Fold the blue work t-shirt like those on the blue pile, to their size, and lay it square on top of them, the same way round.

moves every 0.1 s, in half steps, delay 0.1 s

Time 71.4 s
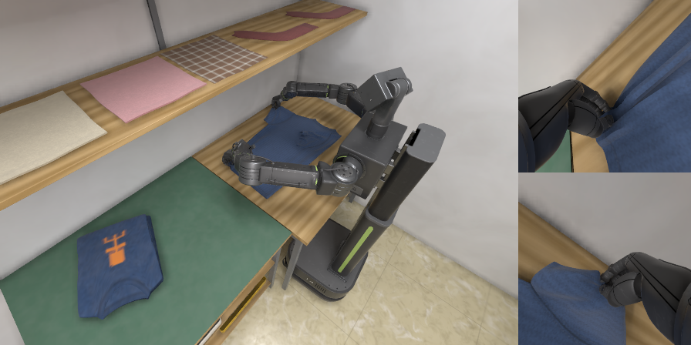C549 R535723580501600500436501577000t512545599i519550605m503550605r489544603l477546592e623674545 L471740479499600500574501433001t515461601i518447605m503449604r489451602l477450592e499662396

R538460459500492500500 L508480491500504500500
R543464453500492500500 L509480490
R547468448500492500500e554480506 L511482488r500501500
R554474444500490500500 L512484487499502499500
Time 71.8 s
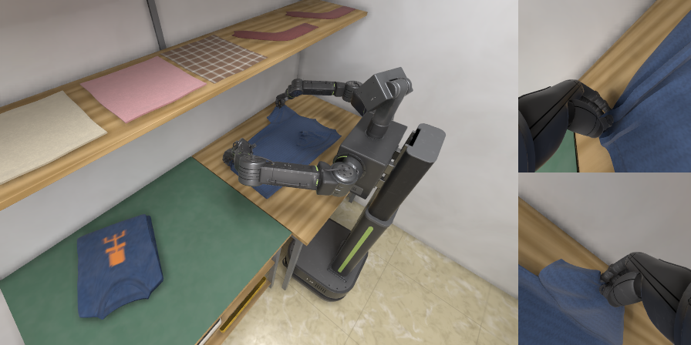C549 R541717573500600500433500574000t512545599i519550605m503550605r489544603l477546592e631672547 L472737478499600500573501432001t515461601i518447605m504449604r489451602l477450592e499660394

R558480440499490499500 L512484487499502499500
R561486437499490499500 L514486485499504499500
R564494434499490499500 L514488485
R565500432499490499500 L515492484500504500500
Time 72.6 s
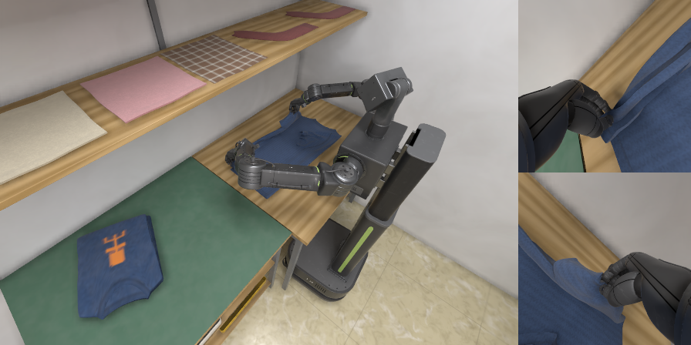C549 R560715554500600501426500567000t512545599i519550605m503550605r489544603l477546592e652669546 L476734474500600500572500430001t515461601i518447605m504449604r489452602l477450592e498658389

R562532435499490499500 L512504487e500500494
R560538438499490499500 L509508487e500502494
R556542442500490500500 L509508487500502500500
R553544445500492500500 L509510490500502500500
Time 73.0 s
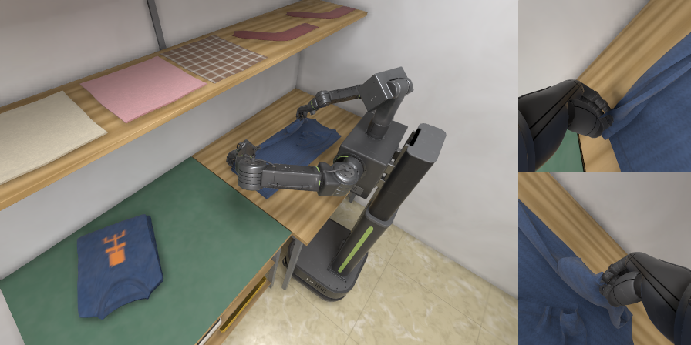C549 R569720545500600500422500563000t512545599i519550605m503550605r489544603l477546592e661669544 L477735472500600499570499429001t515461601i518447605m504449604r489452602l477450592e498657388

R547546451500492500500 L508510491500504500500
R543548456499492499500 L507512493
R538548462 L504512493
R532548465497494500500 L504512496
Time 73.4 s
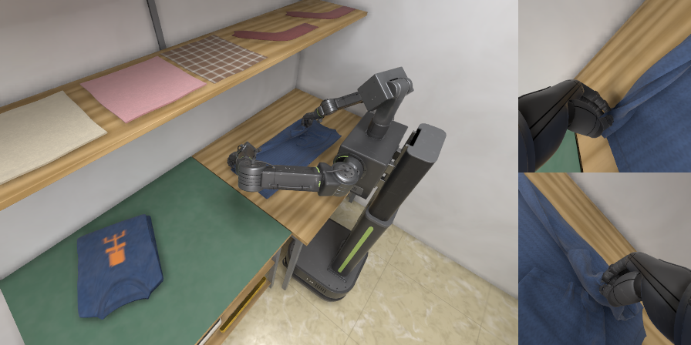C549 R577727538500600501420500559000t512545599i519550605m503550605r489544603l477546592e668670542 L478737471500600499569499428001t515461601i518447605m504449604r489452602l477450592e498658387

R528544469500494500500 L504510496500502500500
R523540475500494500500 L503510497
R516528482
Ll500501500
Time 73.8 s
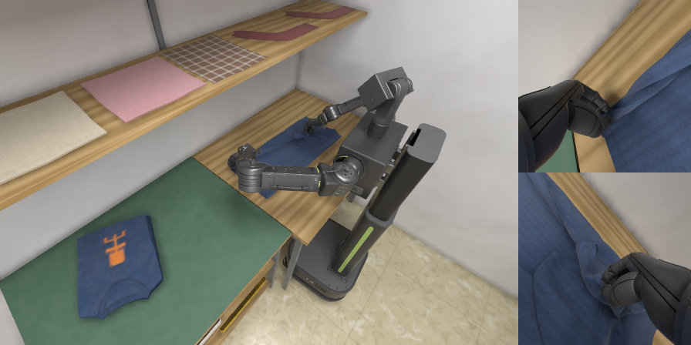C549 R581734533500600500418500557000t512545599i519550605m503550605r489544603l477546592e671671540 L479739471500600499569499427001t515461601i518447605m504449604r489452602l477450592e498659387

hold
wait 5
R500500500
hold
hold
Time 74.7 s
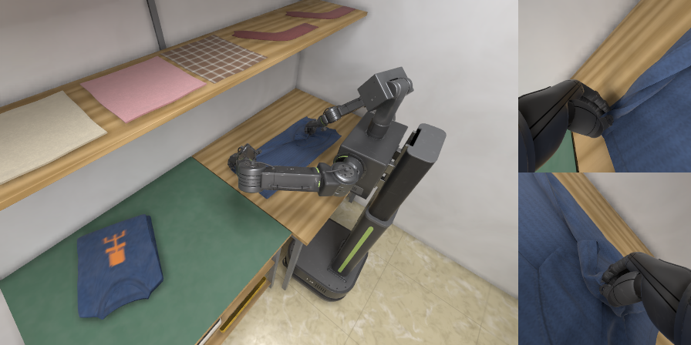C549 R582736533500600500418500557000t512545599i519550605m503550605r489544603l477546592e671671540 L479739471500600499569499427001t515461601i518447605m504449604r489452602l476451592e498660387

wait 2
R500502497497500497500 L500500497497500497500
R499506499494500492500 L500500500493500493500
R499510499491500489500 L500502500490500491500
R497510500490500488500 L499502501490500488500
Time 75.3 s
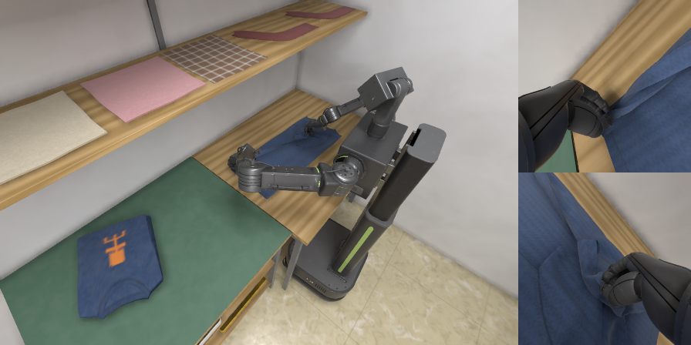C549 R582736533502600499418502557000t512545599i519550605m503550605r489544603l477546592e671671540 L479739471501600498569497427001t515461601i518447605m504449604r489452602l476451592e498659387

R497510500490500488500 L500502500490500488500
R499508499491500486500t506524482 L500500500490498488500
R501506499492500488500t504514491i498485494m500494497r500504500l500504501 L501500499490500491500t499496498i499507498m499500500r500497500l500496500
R504502496492498488500t501491502i498500498m500504499r500510500l499509501 L504498498490500491500t498510502i500498500m500494501r500491500l500491501
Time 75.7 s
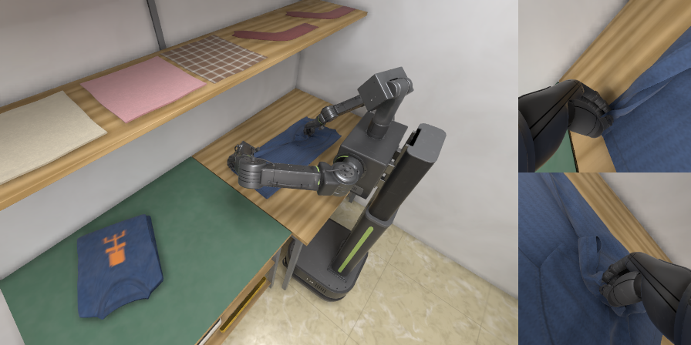C549 R581738533509599493418511556000t512545599i519550605m503550605r489544603l477546592e668672541 L479739471508599492568489428001t515462601i518447605m504449604r489452602l476451592e498658390

R507500495491500489500t500474505i498510500m500511500r500514500l500514500 L504498496491500492500t498520503i500492500m500490501r500487500l500490501e502490515
R507498495493500490500t500470505i498512500m500512500 L505496494491500492500t498521503i500490500m500490501r500489500l500489500
R508498494493500490500t501474504i499511501r500509500 L505496494491500492500i500491501m500494501
R507498493494500489500t500489501r500506500l501506499 L505496494490500491500t500506500i500496500
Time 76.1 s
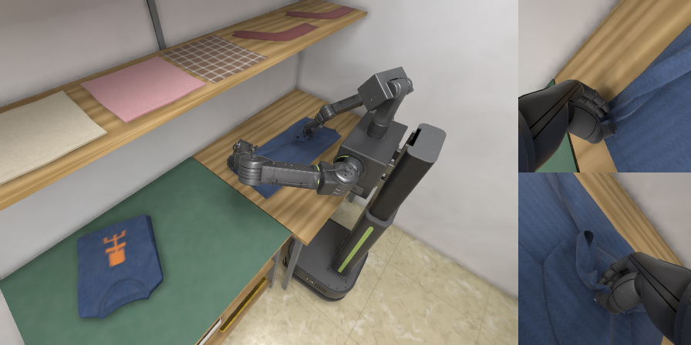C549 R582738532515598489419519556019t513526604i518557605m503558605r489556602l476558592e666672542 L479739470513598487568482429024t513477604i518441605m504441605r489441602l476440593e499657393

R507498493494500489500t500498500m500501500 L504496496490500491500i500500501
R507498493493500490500t500502500l500503500 L505498494491500492500i500501500
R510498493494500492500 L507498493493500493500
R511498491495500493500 L509500490
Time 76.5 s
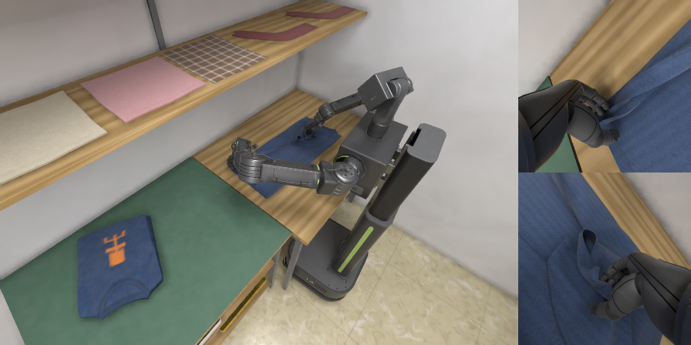C549 R583738532521597486420525555034t513516605i517563605m503562605r489562602l477564591e665672542 L480739470518597482566475430032t513483604i518438606m504438605r489438602l476436592e499656394

R512498490497500494500m500499501 L511498485497500497500
R514500488497500494500i500499500 L512500484
R514500488497500494500 L512500484499500499500
R514500485496500496500 L512500487499500499500i500501500
